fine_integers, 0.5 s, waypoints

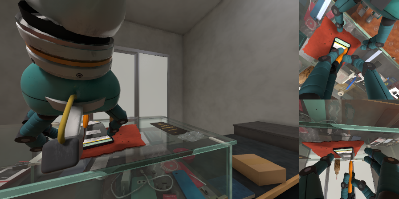R 412 6 47, 72 9 -69, -12 99 1, 75, tips 0 -46 146, 12 45 147, -12 45 146. L 451 27 104, 5 -9 -100, -57 82 -10, 0, tips 0 -7 137, 12 -22 155, -12 -15 156. Base. Head -22 0. Camera 191 -34 113, 92 -38 0, -38 -92 0
41186,576,4734,-1331,23325,666,7467,0,-4642,14571,1151,4550,14699,-1151,4521,14617,45067,2685,10408,-9331,29774,-1519,0,0,-717,13658,1152,-2185,15460,-1151,-1540,15579,0,0,0,-3912,5

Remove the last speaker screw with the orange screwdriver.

41172,558,4727,-1320,23332,669,7417,0,-4637,14576,1152,4494,14635,-1151,4513,14624,44997,2479,9821,-9331,29774,-1516,0,0,-873,13570,1151,-1780,15438,-1151,-1377,15548,5,13,0,-3912,0
